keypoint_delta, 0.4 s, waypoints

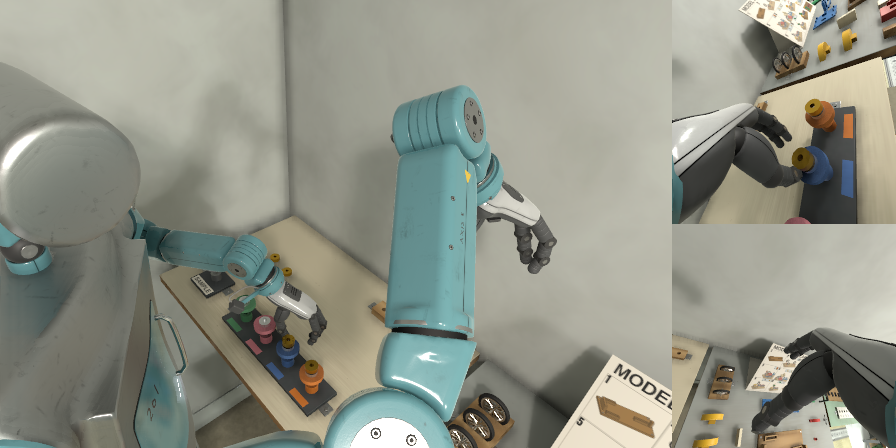R 200 375 440, 0 100 0, 98 0 22, 96, tips 15 -12 123, 21 106 124, 4 106 125. L -56 784 671, 0 100 -1, -100 0 8, 40, tips 13 -19 124, 24 -74 126, 6 -74 125. Base. Camera 1670, 2 59 81, 100 -3 0

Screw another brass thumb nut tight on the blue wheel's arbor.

R500500500 L514500493516499498484499501t505493499i500500500m500501500 B500500500
